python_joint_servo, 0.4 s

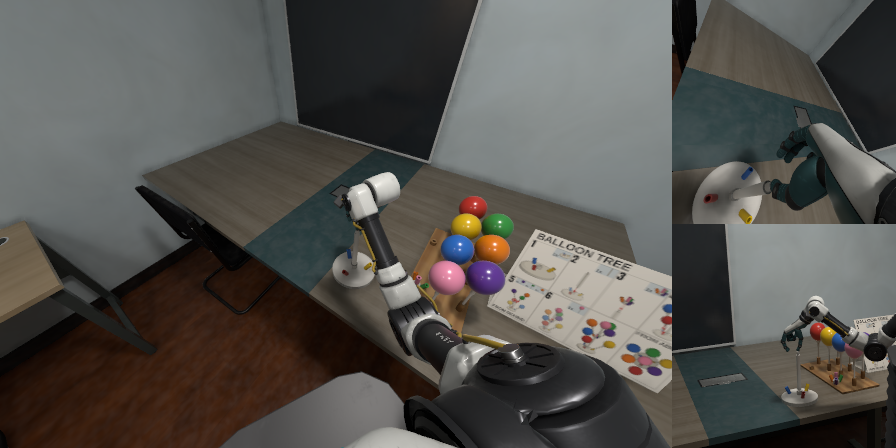R joints 27 16 103 12 -92 8, 535 -321 244, 0 0 -100, 99 -10 0, 31, tips 14 24 124, 24 70 125, 7 70 126, -10 40 66, -21 39 59. Torso joints 394. Base. Camera 64 -34 751, 66 -31 -69, -42 -91 0
arm.servo_j([0.469, 0.287, 1.800, 0.217, -1.613, 0.144])
arm.gripper.move(0.031)
arm.move_thumb(0.014, 0.024, 0.124)
arm.move_index(0.024, 0.070, 0.125)
arm.move_middle(0.007, 0.070, 0.126)
arm.move_ring(-0.010, 0.040, 0.066)
arm.move_little(-0.021, 0.039, 0.059)
torso.move(0.394)
base.move(0.000, 0.000, 0.000)

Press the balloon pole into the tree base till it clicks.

arm.servo_j([0.465, 0.288, 1.816, 0.218, -1.618, 0.147])
arm.gripper.move(0.038)
arm.move_thumb(0.016, 0.019, 0.125)
arm.move_index(0.024, 0.071, 0.125)
arm.move_middle(0.007, 0.071, 0.125)
arm.move_little(-0.021, 0.039, 0.058)
